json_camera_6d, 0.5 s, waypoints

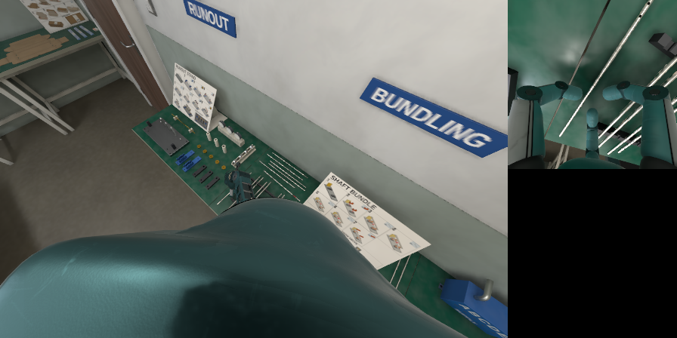R -106 109 986, 0 47 88, 73 61 -32, 35, tips 0 -26 137, 23 13 137, -22 13 136. Base. Camera 1714, 0 -47 -88
{"arm": {"position": [-0.106, 0.109, 0.986], "rotation": [0.687, -0.640, 0.344, 0.727, 0.605, -0.325], "gripper": 0.035, "thumb": [0.000, -0.026, 0.137], "index": [0.023, 0.013, 0.137], "middle": [-0.022, 0.013, 0.136]}, "base": [0.000, 0.000, 0.000]}

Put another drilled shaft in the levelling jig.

{"arm": {"position": [-0.108, 0.116, 0.997], "rotation": [0.680, -0.647, 0.343, 0.733, 0.600, -0.321], "gripper": 0.023, "thumb": [0.000, -0.019, 0.137], "index": [0.018, 0.009, 0.137], "middle": [-0.018, 0.011, 0.136]}, "base": [0.000, 0.000, -0.001]}
